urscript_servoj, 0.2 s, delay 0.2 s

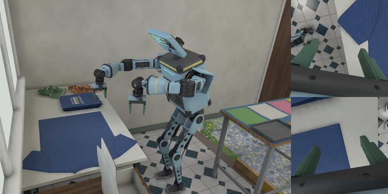R joints 104 26 -88 54 87 -87 -61, 640 -258 944, 0 1 -100, -100 3 0, 79. L joints 124 44 -103 93 101 -87 -68, 526 255 1037, 0 0 -100, 90 -43 0, 79. Torso joints 461. Base. Camera 1110 1524 1769, -41 -82 -40, -90 43 6
servoj([1.8199, 0.4621, -1.5376, 0.9388, 1.5136, -1.5125, -1.0641]) # right
rq_move(72) # right
servoj([2.1723, 0.7661, -1.8051, 1.6235, 1.7564, -1.5124, -1.1847]) # left
rq_move(72) # left
set_torso([0.461])
set_base([0.000, 0.000, 0.0000])

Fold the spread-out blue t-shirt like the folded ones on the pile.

servoj([1.7783, 0.4027, -1.5391, 0.8211, 1.4975, -1.4627, -1.1217]) # right
rq_move(97) # right
servoj([2.0468, 0.7193, -1.8566, 1.5574, 1.6756, -1.3757, -0.9901]) # left
rq_move(97) # left
